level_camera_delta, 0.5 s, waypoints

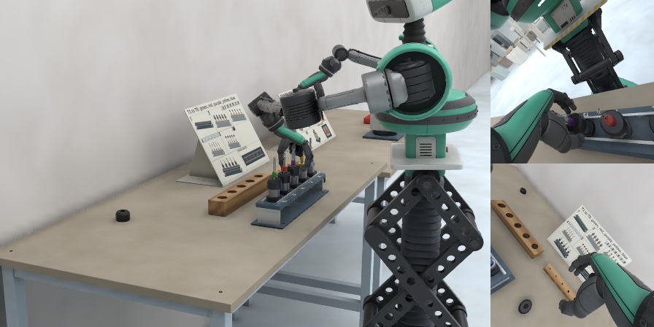R 226 412 2463, 0 100 -1, -99 0 11, 58, tips 15 10 124, 24 83 125, 6 83 125, -10 40 66, -22 40 59. L 152 540 2127, 0 100 -1, -100 0 -3, 48, tips 15 -15 124, 24 -77 125, 6 -78 125, -10 -41 61, -22 -40 54. Base. Camera 1473, 0 24 97, 100 0 0

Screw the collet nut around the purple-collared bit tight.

R500500500500500500501t500500500i500500500m500500500r500500500l500500500 L499501500500379501499t500499500i500500500m500500500r500501504l501501505 B500500500
